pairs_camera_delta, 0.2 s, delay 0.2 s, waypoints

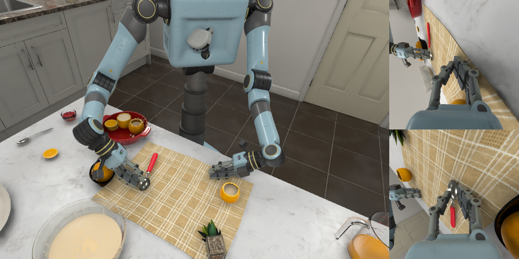R -189 172 799, 56 72 41, -82 41 39, 17. L 61 158 867, -88 32 34, 47 70 55, 0. Camera 1454, 7 -76 -65

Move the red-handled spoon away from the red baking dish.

R: position x=-9 y=-22 z=-15 rotation rx=+0.0 ry=+0.1 rz=+0.0 grip=+9 | L: position x=+0 y=+1 z=+1 rotation rx=+0.0 ry=+0.1 rz=-0.2
